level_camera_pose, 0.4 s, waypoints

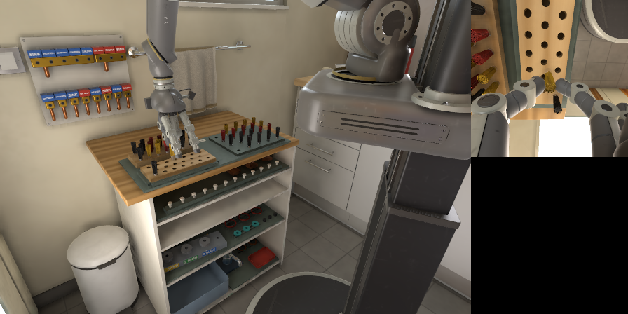R -206 367 832, 3 100 -4, 60 -5 -80, 12, tips 0 -18 176, 30 110 168, 0 17 178, -30 110 168. Base. Camera 485, 0 45 89, 100 -1 0
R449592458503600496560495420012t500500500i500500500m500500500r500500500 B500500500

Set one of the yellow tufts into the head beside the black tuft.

R444595448503600496561495421000t500503499m500494498
